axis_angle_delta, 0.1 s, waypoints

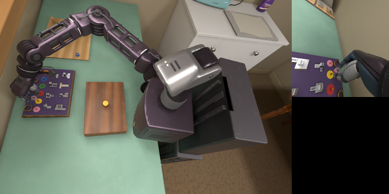R 543 -35 864, 0 0 -100, 42 91 0, 7, tips 13 25 105, 13 51 106, 5 37 58, -8 34 52, -18 34 47. Base. Camera 195 201 1490, -16 -47 -87, -97 -9 23

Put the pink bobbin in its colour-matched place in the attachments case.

position: -0.9 3.3 -1.2; rotation: 0.04 0.09 1.00 4.5; gripper: 0.0; thumb: 0.0 0.6 -0.1; index: 0.1 -0.6 -0.1; middle: 0.0 0.0 0.1; ring: 0.0 0.0 0.0; little: 0.0 0.0 0.0
base: 0.0 0.0 0.0
